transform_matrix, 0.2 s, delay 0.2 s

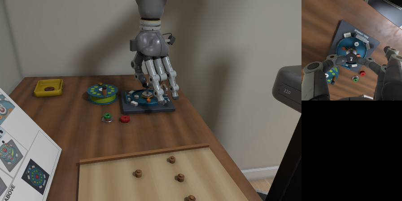R 430 -309 864, 0 0 -100, -31 95 0, 25, tips 0 -27 158, 30 101 173, 0 22 160, -30 110 169. Base. Camera 639 310 1143, -30 -84 -46, -95 32 5
matrix: -0.952 -0.307 -0.002 0.430 -0.307 0.952 -0.004 -0.309 0.003 -0.003 -1.000 0.864; gripper: 0.025; thumb: 0.000 -0.027 0.158; index: 0.030 0.101 0.173; middle: 0.000 0.022 0.160; ring: -0.030 0.110 0.169
base: 0.000 0.000 0.000

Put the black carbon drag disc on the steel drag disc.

matrix: -0.952 -0.308 -0.002 0.430 -0.307 0.952 -0.005 -0.309 0.003 -0.005 -1.000 0.840; gripper: 0.010; thumb: 0.000 -0.023 0.157; middle: 0.000 0.017 0.158; ring: -0.030 0.111 0.169
